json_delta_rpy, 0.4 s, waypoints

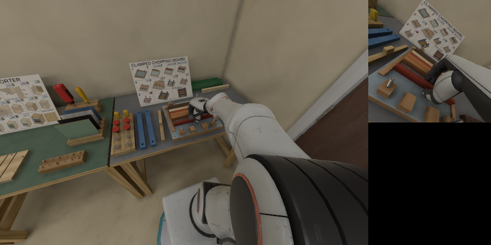R 506 -106 59, 18 0 -98, 98 1 18, 26, tips 21 42 176, 32 89 178, 10 90 177, -14 59 83, -31 58 75. Base. Head -19 47. Camera 16 130 595, 65 -22 -73, -33 -94 0

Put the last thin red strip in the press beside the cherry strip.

{"arm": {"position": {"x": 0.2, "y": 0.8, "z": 6.9}, "rotation": {"roll": 0.3, "pitch": -2.2, "yaw": -0.5}, "grip": 0.34, "thumb": {"thumb_x": 0.0, "thumb_y": -11.9, "thumb_z": 0.0}, "index": {"index_x": 0.9, "index_y": 13.5, "index_z": 0.1}, "middle": {"middle_x": -0.9, "middle_y": 13.2, "middle_z": 0.8}, "ring": {"ring_x": 0.0, "ring_y": -1.6, "ring_z": 8.9}, "little": {"little_x": 1.2, "little_y": -3.5, "little_z": 8.4}}, "base": {"forward": 0.2, "left": -0.2, "turn_left": 0.0}}
